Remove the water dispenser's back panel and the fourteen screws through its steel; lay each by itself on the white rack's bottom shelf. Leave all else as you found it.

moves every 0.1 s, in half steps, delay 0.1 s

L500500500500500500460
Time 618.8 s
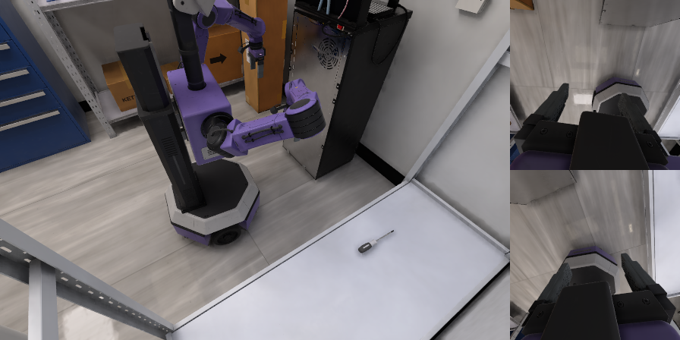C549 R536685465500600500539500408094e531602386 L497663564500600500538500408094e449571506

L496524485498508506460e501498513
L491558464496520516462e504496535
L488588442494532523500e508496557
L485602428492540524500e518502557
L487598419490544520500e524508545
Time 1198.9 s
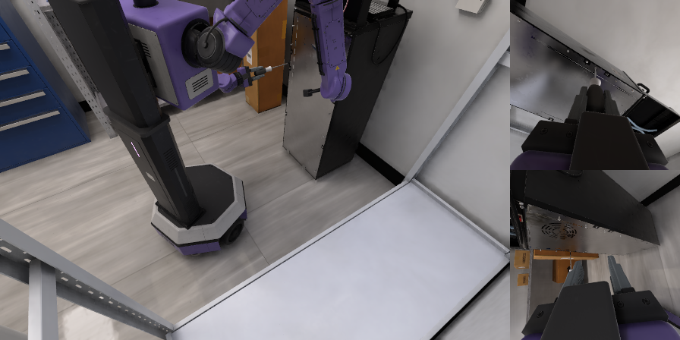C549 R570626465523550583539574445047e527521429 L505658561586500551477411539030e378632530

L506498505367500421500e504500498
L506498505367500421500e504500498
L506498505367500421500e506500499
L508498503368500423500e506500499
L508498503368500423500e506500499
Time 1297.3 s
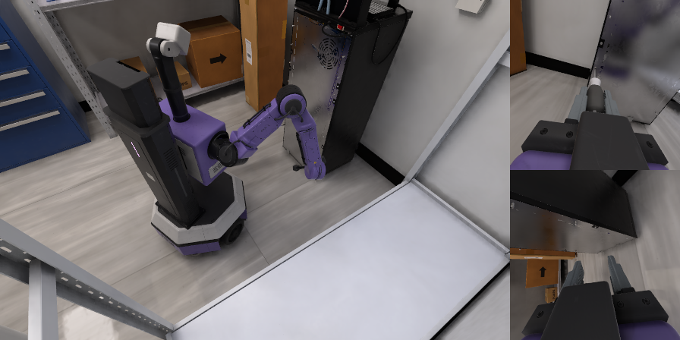C549 R570723465523550583539574445047e526618430 L505766561586500551551501414029e390718542

L500498500620500569500e502496501
L502498501617500567500
L503498502596500555500
L508498503570500540500
L506498502541500522500
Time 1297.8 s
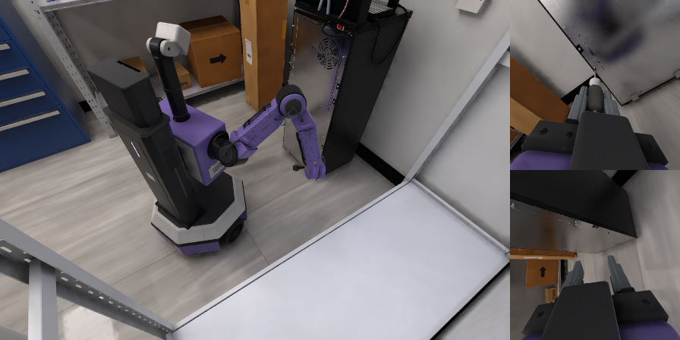C549 R570723465523550583539574445047e527618430 L505766561586500551532578446029e391717542

hold
L503498502508500503500
L503498502
hold
hold
L505498504460500476500e498506496
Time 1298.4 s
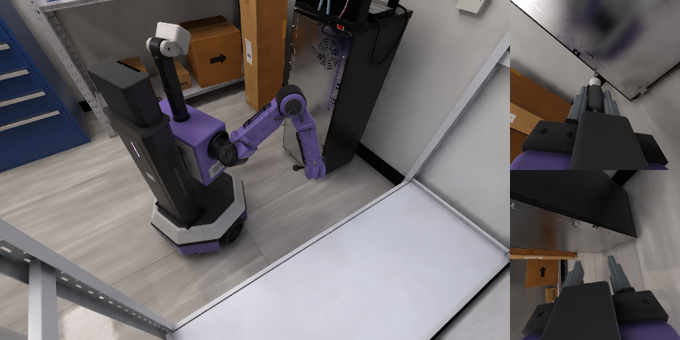C549 R570723465523550583539574445047e527618430 L506766561586500551526587457029e392716542

L506498505421500453500
L506498505387500434500
L506498505373500426500e499504494
L506496505368500423500e496506495
L506498505368500423500e497506493
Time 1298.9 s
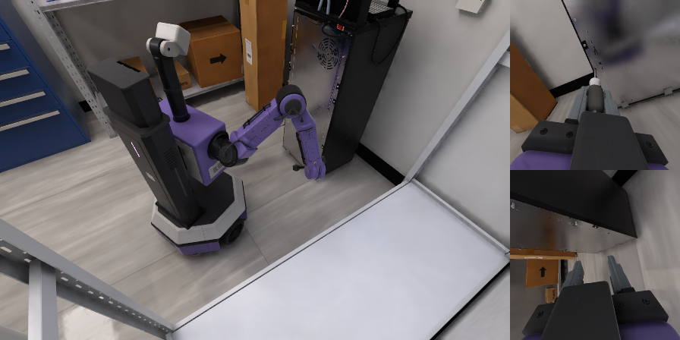C549 R570723465523550583539574445047e526618430 L506767561586500551545547424029e391717542

L506498505368500423500e499504494
L506498505368500423500e501504496
L506496505367500421500e500502497
L506496505367500421500e500502497
L506496505367500421500e500502497
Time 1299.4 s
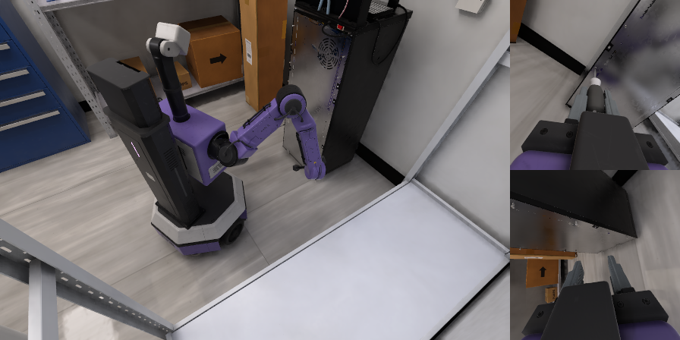C549 R570723465523550583539574445047e526618430 L505767561586500551544449426029e390718541

L506498505367500421500e501502496
L506498505367500421500e501502496
L506498505367500421500e501502496
L506498505368500423500e502502497
L506498505368500423500e502502497
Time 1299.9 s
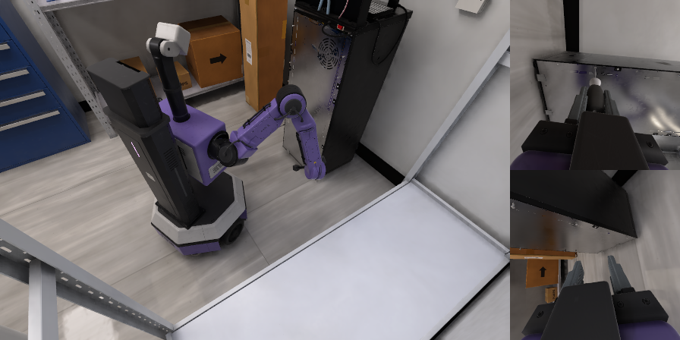C549 R570723465523550583539574445047e526618430 L505767561586500551500400500029e389719540

L506496505367500421500e502502497
L506496505367500421500e502502497
L506498505367500421500e502502497
L506498505367500421500e502502497
L506498505367500421500e502502497
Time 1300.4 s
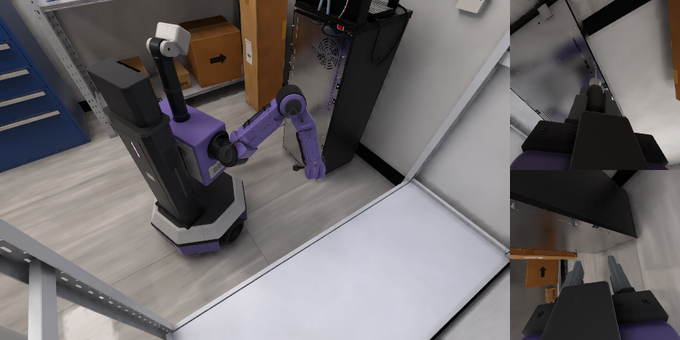C549 R570723465523550583539574445047e526618430 L505766561586500551456448574029e389720540

L506498505368500423500e504502495
L506498505368500423500e504502495
L505496504375500427500e502500497
L502496501413500450500
L498496499460500476500
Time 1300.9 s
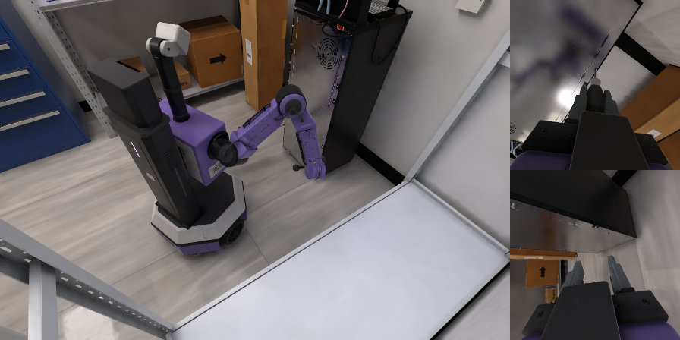C549 R570723465523550583539574445047e526618430 L505767561586499551455546577029e388720539

L496498499502500501500
L498498499530500517500
L498498499560500533500e499500502
L500500500588500549500
L500500500607500560500e500500500
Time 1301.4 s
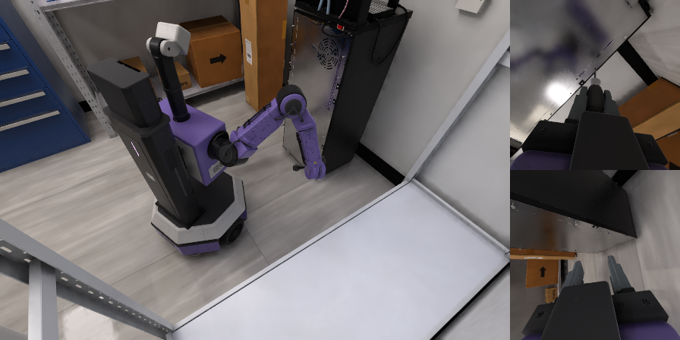C549 R570723465523550583539574445047e527618430 L505766561586500551455549575029e388720540

L500498500617500567500
L500498500620500569500
L500498500620500569500e499498502
L499498502620500569500
L500498500622500570500
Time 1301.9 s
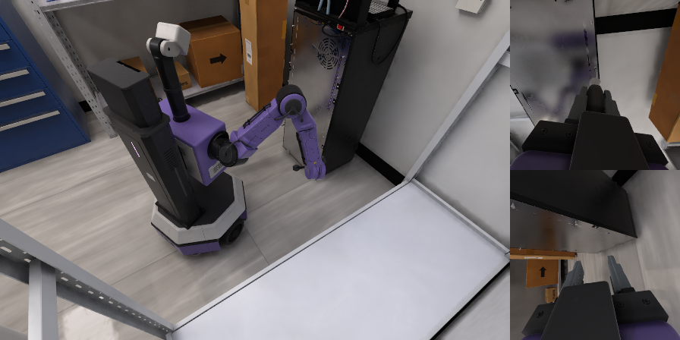C549 R570723465523550583539574445047e526618430 L505766561586500551451473583029e388720540

L500498500622500570500e502498501
L500500500622500570500
L502498501620500569500e500500500
L500498500620500569500
L500498500620500569500
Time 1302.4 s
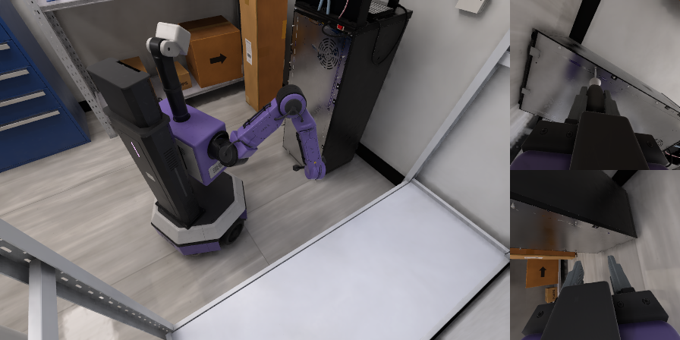C549 R570723465523550583539574445047e526618430 L505766561586500551488403520029e389719541

L500498500620500569500e502496501
L500498500622500570500
L500500500622500570500
L500500500622500570500e503498502
L500500500620500569500
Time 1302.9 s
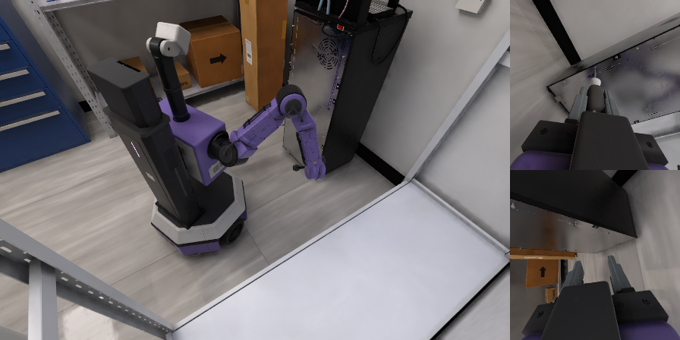C549 R570723465523550583539574445047e527618430 L505766561586500551534425443029e389718541

L500500500620500569500e502500501
L500498500620500569500
L500498500622500570500e502498501
L500498500622500570500
L500498500622500570500
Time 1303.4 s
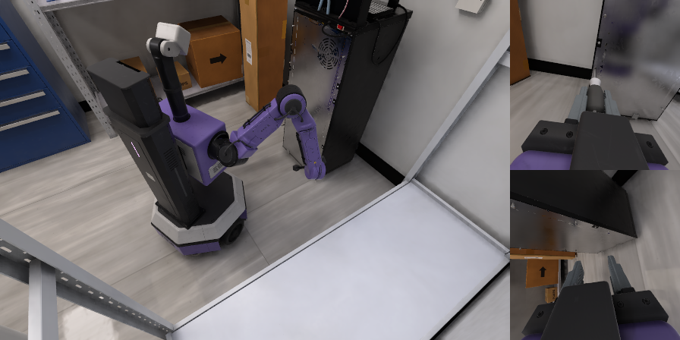C549 R570723465523550583539574445047e526618430 L505766561586500551551511415029e390718542

L502498501617500567500e503496502
L503498502596500555500
L506500505568500539500
L505500504541500522500
hold
